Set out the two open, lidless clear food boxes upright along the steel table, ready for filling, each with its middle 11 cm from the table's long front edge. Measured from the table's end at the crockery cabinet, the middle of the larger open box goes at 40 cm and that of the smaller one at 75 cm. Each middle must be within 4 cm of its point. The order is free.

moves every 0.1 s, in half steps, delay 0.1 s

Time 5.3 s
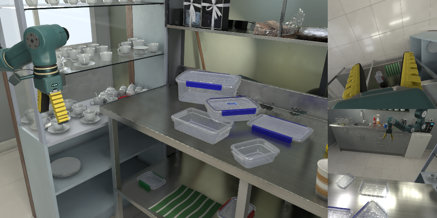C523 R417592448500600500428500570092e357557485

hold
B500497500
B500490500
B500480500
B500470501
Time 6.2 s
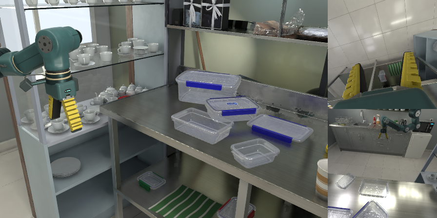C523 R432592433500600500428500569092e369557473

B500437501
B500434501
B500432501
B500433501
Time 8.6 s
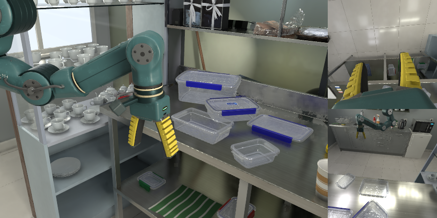C523 R494589400506600500415505553080e424558421

R525486604502470490500
R527486603502470490495
R528486605503468492500
R528486605503468492496
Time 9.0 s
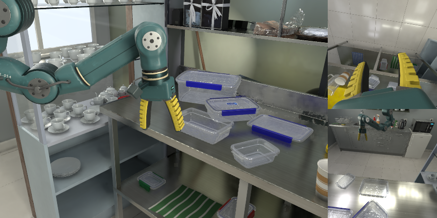C523 R500586423513599502406511531073e423558425

R528484605502470490500
R525484604503470489495
R527486603503468489500
R528486605502468490495
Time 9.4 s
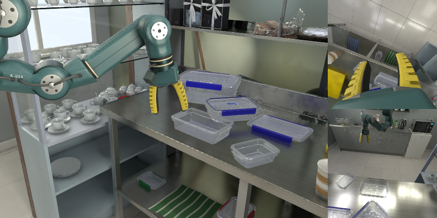C523 R505583446518598506402518509065e427557430

R528486605502470490500
R527486603502470490495
R528484605502470490500
R528484605502468490495
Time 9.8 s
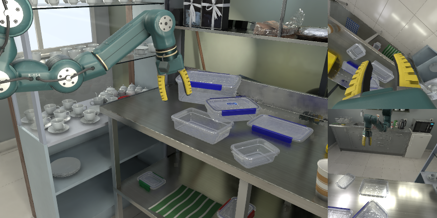C523 R511580469523597511404524486057e433555438

R528484605502468490500
R528486605502470490495
R528484605502470490500
R525484604502468490495
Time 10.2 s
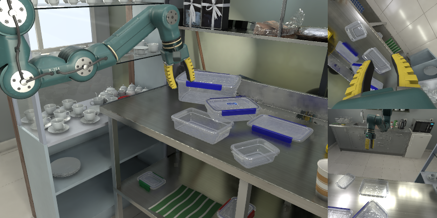C523 R516577492526595517411530465048e439551448

R528484605503468489500
R528484605503470489495
R527484603501470488500
R525484600501470488497
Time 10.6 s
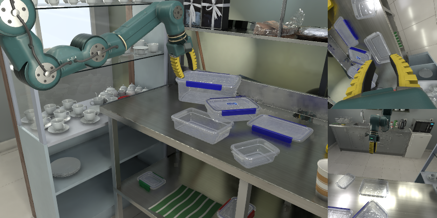C523 R522574515527593524424536446041e446544460

R522488581503476492500
R516490557503482494500
R509494529
R503498510501498497500
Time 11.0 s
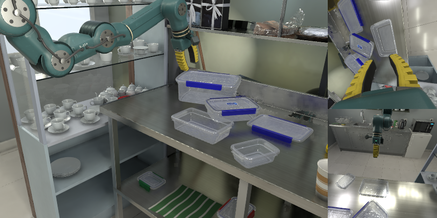C523 R526571530528592529436540434039e451536470

hold
R502500499
hold
R502504499
R500514500e503526501
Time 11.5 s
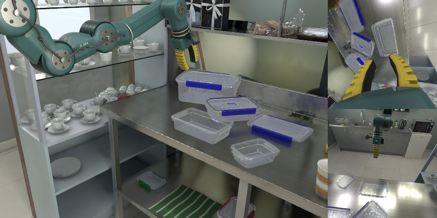C523 R526571531528591529436541434039e451535471

R500526500e504538503
R500536500e501540502
R500538500e500542500
R499552498e500550500
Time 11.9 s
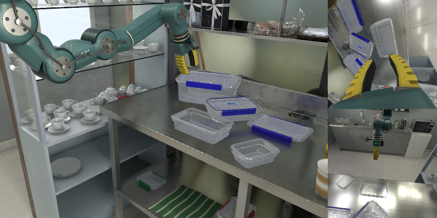C523 R526576531529591529436541434039e451542471

R500558500e499552498
R500554500e500548500
R500546500e500544500
R500542500e500542500
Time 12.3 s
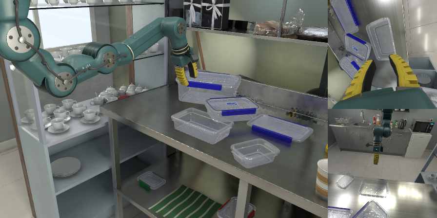C523 R526588531528591529436541434039e451553471

R500540500e500540500
R500536500e500538500
R500538500e500540500
R500540500e500540500
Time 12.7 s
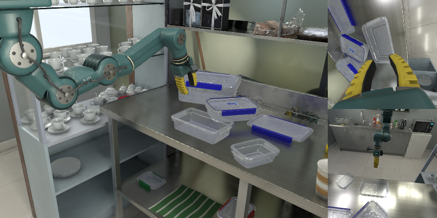C523 R526597531529591529436541434039e451562471

R500538500e500538500
R500538500e500538500
R500538500e500538500
R500540500e500538500
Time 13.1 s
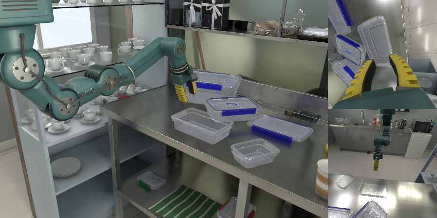C523 R526606531529591529436541434039e451570471

R500536500e500536500
R500532500e500534500
R500532500e501534502
R500536500e500536500
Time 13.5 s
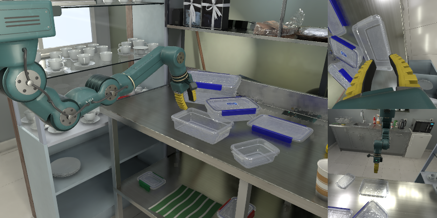C523 R526614531529591529436541434039e451578471

R500536500e500534500
R500532500e500532500
R500530500e503532501
R500530500e500532500
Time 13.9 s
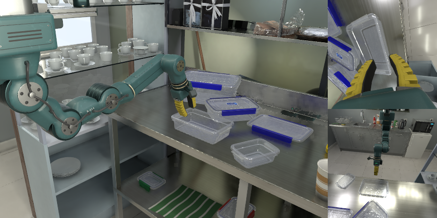C523 R526621531529591529436541434039e451586471

R500524500e503528501
R500512500e503518501
hold
hold
